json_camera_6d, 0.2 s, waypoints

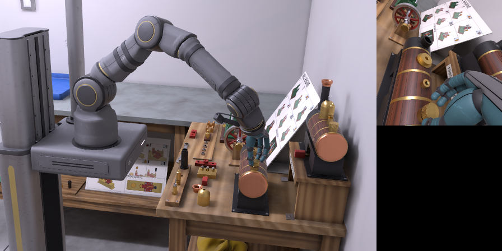R 185 93 1176, -4 94 33, 68 -22 70, 29, tips 12 18 105, 20 60 106, 6 60 105. Base. Camera 636, 4 -94 -34
{"arm": {"position": [0.185, 0.093, 1.176], "rotation": [-0.736, -0.253, 0.628, 0.676, -0.221, 0.703], "gripper": 0.029, "thumb": [0.012, 0.018, 0.105], "index": [0.020, 0.060, 0.106], "middle": [0.006, 0.060, 0.105]}, "base": [0.000, 0.000, 0.000]}

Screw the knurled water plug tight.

{"arm": {"position": [0.184, 0.095, 1.176], "rotation": [-0.967, -0.123, 0.223, 0.251, -0.326, 0.911], "gripper": 0.028, "thumb": [0.012, 0.019, 0.105], "index": [0.020, 0.060, 0.106], "middle": [0.006, 0.059, 0.105]}, "base": [0.000, 0.000, 0.000]}
